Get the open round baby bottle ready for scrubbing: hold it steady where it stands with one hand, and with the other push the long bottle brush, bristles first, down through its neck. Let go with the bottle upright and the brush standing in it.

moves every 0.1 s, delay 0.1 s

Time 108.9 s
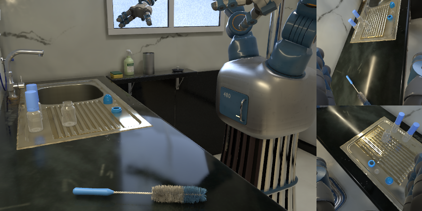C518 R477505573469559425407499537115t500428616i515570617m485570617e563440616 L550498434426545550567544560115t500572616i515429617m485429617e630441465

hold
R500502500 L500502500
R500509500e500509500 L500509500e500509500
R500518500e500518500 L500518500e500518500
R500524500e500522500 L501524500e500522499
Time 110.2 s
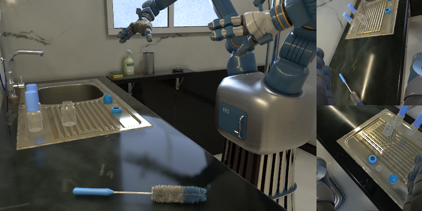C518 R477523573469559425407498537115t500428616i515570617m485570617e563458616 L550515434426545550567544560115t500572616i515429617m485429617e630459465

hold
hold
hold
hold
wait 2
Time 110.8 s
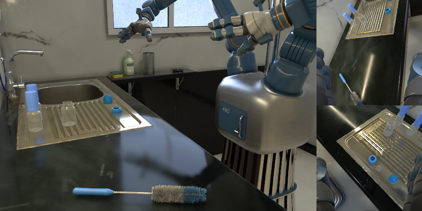C518 R477523573469559425407499537115t500428616i515570617m485570617e563457616 L550515434426545550567544560115t500572616i515429617m485429617e630458465

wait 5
L497506494500496497500t500497500i500505500m500505500
L492513487500493495500t500490500i500510500m500510500
L488519482500490492500t500488500i500512500m500512500
L486523478500487490500t500489499i500511499m500511499
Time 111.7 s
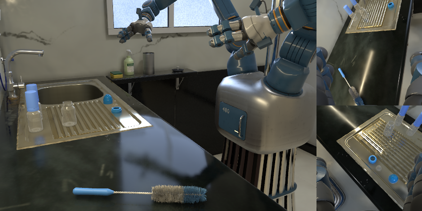C518 R477523573469559425407499537115t500428616i515570617m485570617e563457616 L548519430425549545565540565107t500566617i515436618m485436618e629459464

L485524477500486490500t500489499i500511499m500511499
L485524476500486490500t500489500i500511500m500511500
L485525476500485490500t500488499i500512498m500512498
L484525476500486490500t500488497i500512496m500512496
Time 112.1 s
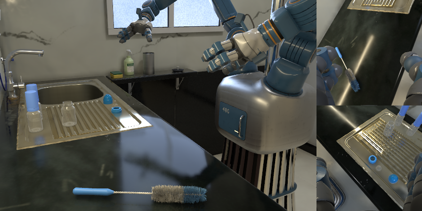C518 R477523573469559425407498537115t500428616i515570617m485570617e563457616 L541530420426561530556530578082t500553616i515449617m485449617e623462460

L484524476500486490500t500488495i500513494m500513494
L484524477500486490500t500487493i500513494m500513494
L485524477499486490500t500495498i500502500m500502500
L485524476499486490500t500492497i500506498m500506498
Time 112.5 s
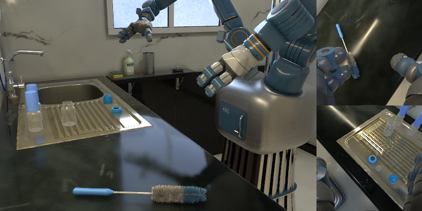C518 R477523573469559425407498537115t500428616i515570617m485570617e563457616 L534541409432572515542522588053t500539611i515464612m485464612e614467457

L484524476500486490500t500498498i500503498m500503498
L484525477500486490500t500497497i500503497m500503497
L484525477500485490500t500501500i500499500m500499500
L484524477500486490500t500490496i500508497m500508497
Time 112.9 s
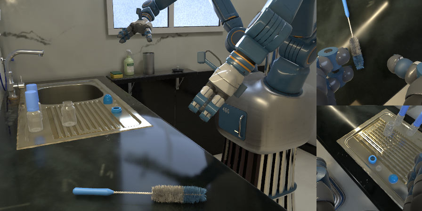C518 R477523573469559425407498537115t500428616i515570617m485570617e563457616 L527552399442582501525516595046t500535608i515466610m485466610e602475455

L484525476500486490500t500499499i500501499m500501499
L484527477500487490500
L485532482499490493500t500503501
L487535489499494496500
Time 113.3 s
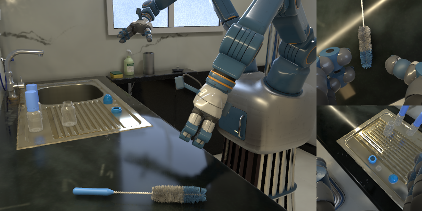C518 R477523573469559425407498537115t500428616i515570617m485570617e563457616 L519564389456589492508513599042t500533607i515468609m485468609e587489453

R501499500 L491531494500497498500
L495524497
L497513499
hold
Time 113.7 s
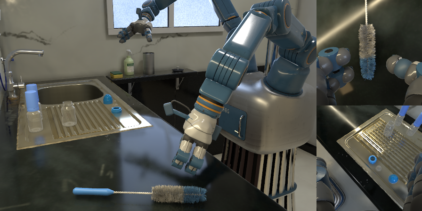C518 R477523573469559425407499537115t500428616i515570617m485570617e563457616 L516576386459591490505513599044t500534608i515467609m485467609e581501451

hold
hold
hold
hold
L505506498
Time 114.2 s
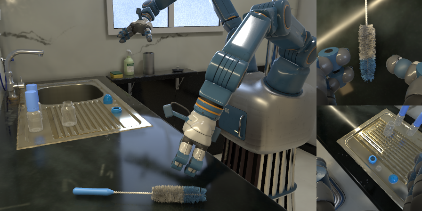C518 R477523573469559425407499537115t500428616i515570617m485570617e563457616 L515577386459590490505514599044t500534608i515467609m485467609e581502451

L509513495499500500500
L508521494
L504525494
L499526495
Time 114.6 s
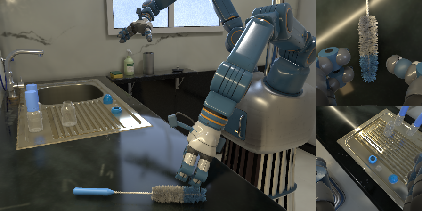C518 R477523573469559425407499537115t500428616i515570617m485570617e563457616 L518584384459590489505514599044t500534608i515467609m485467609e582504449

L493523496
L492518498
L493514499
L496510499
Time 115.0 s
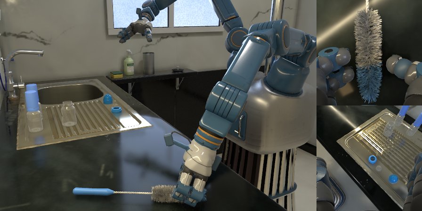C518 R477523573469559425407499537115t500428616i515570617m485570617e563457616 L515593382459590489505514599044t500534608i515467609m485467609e580515447

L498507499
hold
L499503500
hold
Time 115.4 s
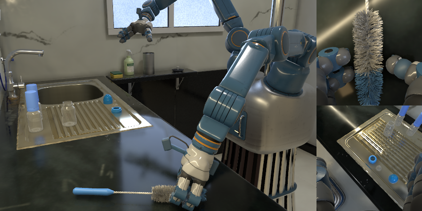C518 R477523573469559425407498537115t500428616i515570617m485570617e563457616 L515595382459590489505514599043t500533607i515467609m485467609e580519447

hold
Lt500498500i500502500m500502500
Lt500496500i500505500m500505500
hold
Lt500496500i500505500m500505500
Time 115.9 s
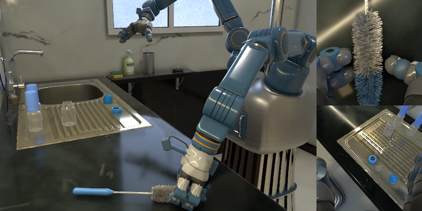C518 R477523573469559425407499537115t500428616i515570617m485570617e563457616 L514595382459590489505514599039t500531607i515470609m485470609e580520447

Lt500496501i500505500m500505500
Lt500496501i500505500m500505500
Lt500500501i500505500m500505500
Lt500499499i500501499m500501499
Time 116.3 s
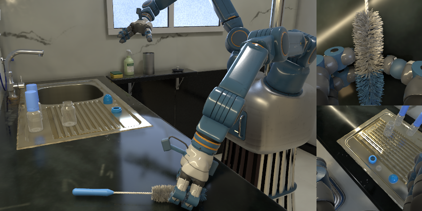C518 R477523573469559425407499537115t500428616i515570617m485570617e563457616 L514595382459590489505514599031t500528608i515474609m485474610e580520447

Lt500496497i500503498m500503498
Lt500492496i500505497m500505497
hold
Li500506497m500506497
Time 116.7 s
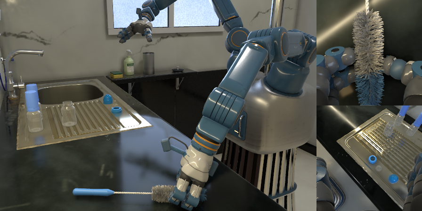C518 R477523573469559425407499537115t500428616i515570617m485570617e563457616 L514596382459590489505514599030t500527606i515475609m485474609e580520447

Lt500495498i500505498
Lt500494497i500506497
hold
L501500500500501500500
L501498501500502500500
L502495504500505500500t500495498i500505498
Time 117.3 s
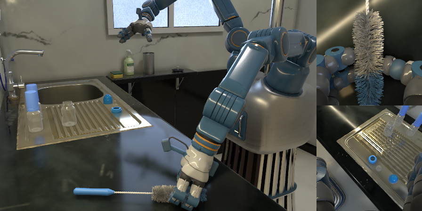C518 R477523573469559425407499537115t500428616i515570617m485570617e563457616 L515596382458590489506514599029t500526606i515475609m485474609e580520447

L505495510500511500500t500496499i500504498m500505498
L508497516500516500500
L509499517500518500500
L508500517500518500500t500494498i500505498e503489501
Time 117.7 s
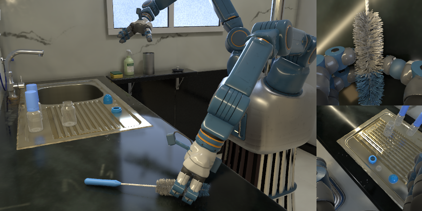C518 R477523573469559425407499537115t500428616i515570617m485570617e563457616 L517594387457590497524514596030t500527607i515475609m485475609e582515446

L508500518500518500500t500493497m500506498e503490500
L508499518500518500500t500494497m500505498
L510499518501518499500t500495498
L510499518501518499500t500495497i499505498
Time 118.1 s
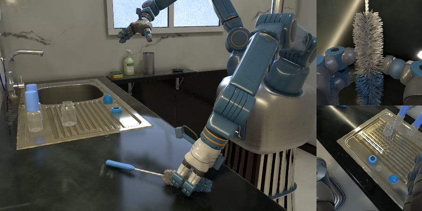C518 R477523573469559425407499537115t500428616i515570617m485570617e563457616 L520594395458590509549515586030t500526607i515474609m485474609e584510446

L508500517500518500500t500494497i499506498m501506497
L508501516500518500500i499506497
L506502512500513500500t500495497i500505497
L504503507501507500500t500496498i500504498m501505498
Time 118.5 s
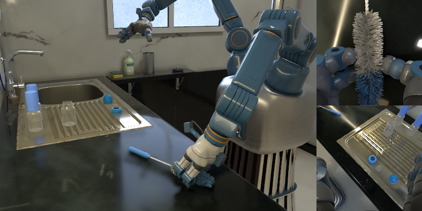C518 R477523573469559425407499537115t500428616i515570617m485570617e563457616 L524595402462591519570514570029t500526607i515475609m485474609e586507445

L502502503
L500501501500501500500
hold
hold
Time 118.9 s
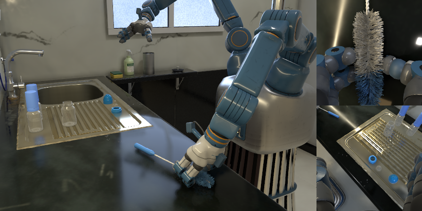C518 R477523573469559425407499537115t500428616i515570617m485570617e563457616 L525595403463590521573514567030t500527607i516475609m485474610e586508445

L501500500t500497499i499503499m500504498
L501499500t500499499i500501499m500501499
Lt500501500i500499500m500499500
Lt500501500m500499500
L501499500t500502500i500498500m500498500
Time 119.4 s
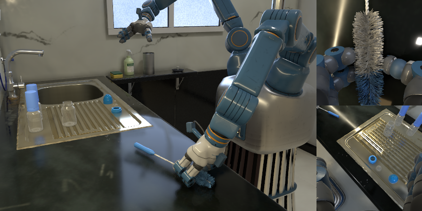C518 R477523573469559425407499537115t500428616i515570617m485570617e563457616 L525595403463590521573514567032t500528607i516474609m485473610e586507445

L501498500t500502500i500497500m500497500
Lt500506500i500493500m500494500
Lt500508501i500492501m500492500
hold
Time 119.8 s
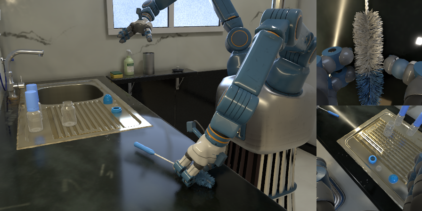C518 R477523573469559425407499537115t500428616i515570617m485570617e563457616 L525595403463590521573514567039t500531608i516470609m485470610e586507445

Lm500496500
hold
Lt500502501
L501499500t500502501
L504491498
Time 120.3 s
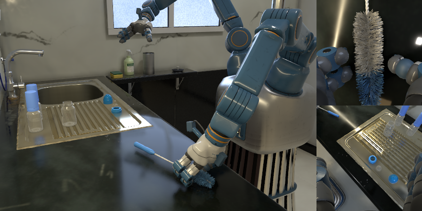C518 R477523573469559425407499537115t500428616i515570617m485570617e563457616 L525595403463590521573514567049t500536608i516465610m485465610e586507445

L507482496
L506473499498500499500
L502470505496499498500
L490478517494498497500
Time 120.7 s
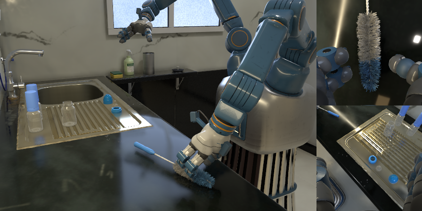C518 R477523573469559425407498537115t500428616i515570617m485570617e563457616 L527586403464591520573515567050t500538609i516465610m485465610e588501446

L478491528492498496500t500499500
L472497534490498496500
L472498535489497496500
L472498535489497495500
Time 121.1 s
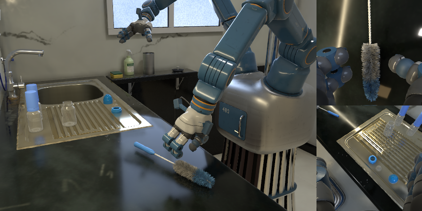C518 R477523573469559425407499537115t500428616i515570617m485570617e563457616 L517582415468595506572520567050t500537609i516465610m485465610e583490456

L472498534490497495500
L471498534490497496500
L471499534489498496500e472502547
L472498535489498496500e472507550
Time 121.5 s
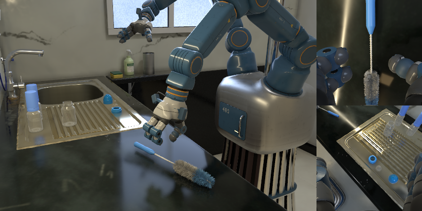C518 R477523573469559425407499537115t500428616i515570617m485570617e563457616 L505581430475596490570525566049t500537609i516465610m485465610e571487473

L471498535490497496500
L471498534490497495500
L473499533490498496500
L477499529491498497500
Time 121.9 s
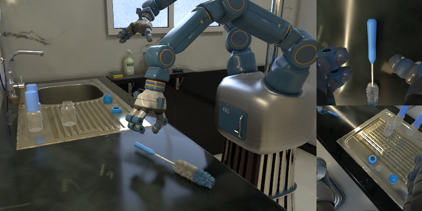C518 R477523573469559425407499537115t500428616i515570617m485570617e563457616 L492581445482595474570531565049t500537609i516465610m485465610e560492494

L482499523493498497500
L491499512496499498500
L498500503
hold
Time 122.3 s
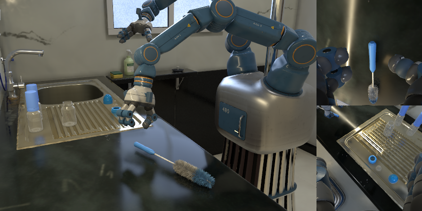C518 R477523573469559425407499537115t500428616i515570617m485570617e563457616 L486580453486593465569534564049t500537609i516465610m485465610e556499506

hold
L502507496t500498499i500502499m500503499
L504515491500501500500t500493499i500508499m500508499
L505523487t500493500i500507500m500507500
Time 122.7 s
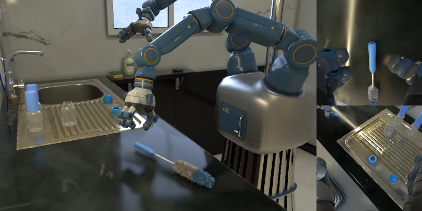C518 R477523573469559425407499537115t500428616i515570617m485570617e563457616 L486583452486593465570534563048t500536609i516466610m485466610e556500505

L505525486500501501500t500497498i500503499m500503499
L504523489t500498500i500502500m500502500
L501517492t500495500i500505500m500505500
L499512494
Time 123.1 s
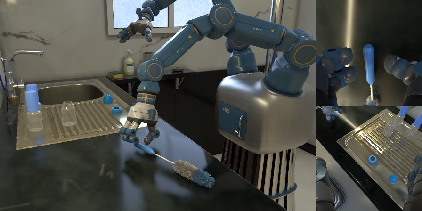C518 R477523573469559425407499537115t500428616i515570617m485570617e563457616 L488593447485593466570534563038t500531608i516471609m485471609e554505501

L499509497t500497500i500503500m500503500
L500506498t500497499i500503499m500503499
Lt500495498i500505498m500505498
Lt500494497i500507497m500507497
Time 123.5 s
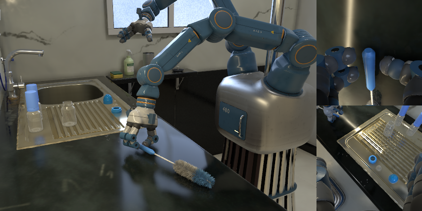C518 R477523573469559425407498537115t500428616i515570617m485570617e563457616 L487595445485593466570534563027t500524606i516475609m485475609e554508499

L500502500500501500500t500495498
Lt500505503i500498501m500498501
L500499500500500500500t500507505
L500500500t500507504m500496502
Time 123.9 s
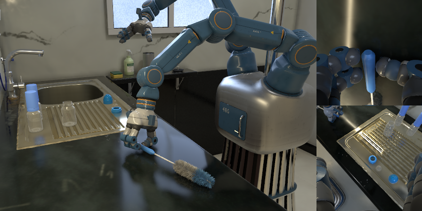C518 R477523573469559425407499537115t500428616i515570617m485570617e563457616 L487596445485593466571534562020t500521605i516479608m485479608e554508499

Lt500506503
Lt500501503i500502501m500502501
Lt500498502i500504500m500504500
Lm500505500
Lt500497502i500505500m500505500
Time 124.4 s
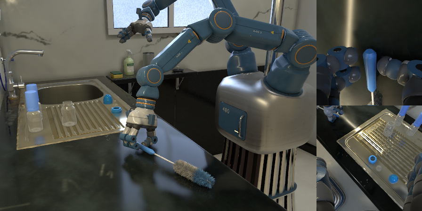C518 R477523573469559425407499537115t500428616i515570617m485570617e563457616 L487595445485593466570534562021t500521606i516478609m485477609e554508499

Lt500497501i500505500m500505500
Lt500497501m500505500
Lt500501501i500501500m500505500
Lt500499499i500502498m500502498
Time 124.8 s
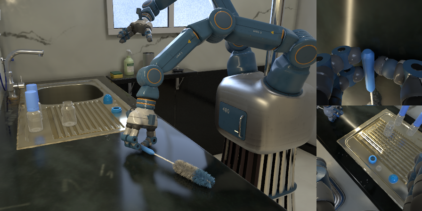C518 R477523573469559425407499537115t500428616i515570617m485570617e563457616 L487596445485593466570534562013t500517607i516482610m485482610e554508499

Lt500493494i500508494m500507494
Lt500487489i500512491m500511490
Lt500486489i500512492m500512491
hold
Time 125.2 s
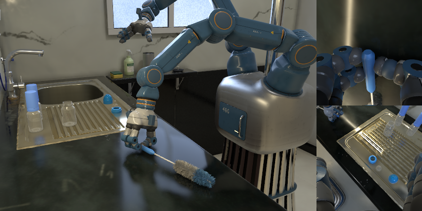C518 R477523573469559425407499537115t500428616i515570617m485570617e563457616 L487596445485593466570534562010t500516606i516484608m485484608e554508499

Lm500511493
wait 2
R491507494503502499500t500504500i500495500m500495500 L498490503
R481515488506505499500t500511500i500489500m500489500 L494479507
R473521482508507499500t500511500i500489500m500489500 L488469510502500502500
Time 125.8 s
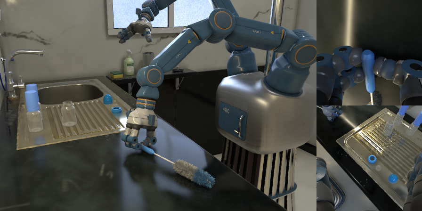C518 R475524572469560427408498538115t500429616i515569618m485569618e562458616 L487595446485593466570534562009t500515605i516483608m485484608e554508499

R469525478509508500500t500505501i500499500m500499500 L486463513504500505500
R469527474508509501500t500511502i500492501m500492501 L483462516507499509500
R470527472507510503500t500502499i500497499m500497499 L481463518510499512500
R471527470504510505500t500505501i500495501m500495501 L481464518512499513500
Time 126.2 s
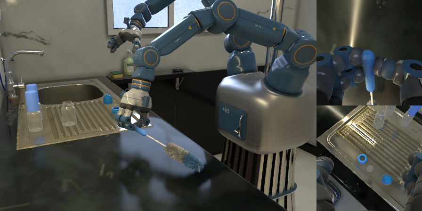C518 R462535562461569438412494548099t500439617i515561618m485561618e551463610 L481580451478593472567536565009t500515605i516484608m485484608e556499500

R474527468501510506500t500515500i500488501m500488501 L481464518512499513500
R476527466499510507500t500498499i500500499m500500499 L481464519512500514500
R478527465497510508500t500507500i500494500m500494500 L481465519512500514500
R482528465495510509500t500492498i500506499m500506499 L481466518512499514500
